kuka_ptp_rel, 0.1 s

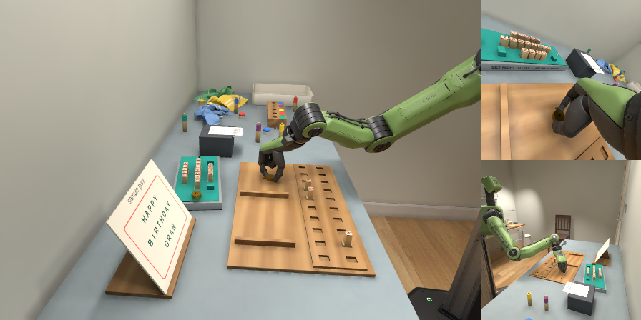R joints 25 39 87 -104 71, 502 -513 22, 0 0 -100, 8 -100 0, 11, tips 16 28 123, 17 64 123, 6 43 72, -10 40 64. Torso joints 616. Base. Camera 1112 125 482, -56 -71 -42, -80 61 3

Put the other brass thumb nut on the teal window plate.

PTP_REL {A1 0.02, A2 -0.01, A3 -0.08, A4 0.05, A5 -0.01}
GRIP(23.3)
SET_thumb({thumb_x -1.3, thumb_y -12.8, thumb_z 2.9})
SET_index({index_x -1.8, index_y 13.3, index_z 3.1})
SET_middle({middle_x 0.0, middle_y 0.0, middle_z 1.4})
SET_ring({ring_x 0.0, ring_y 0.0, ring_z 1.9})
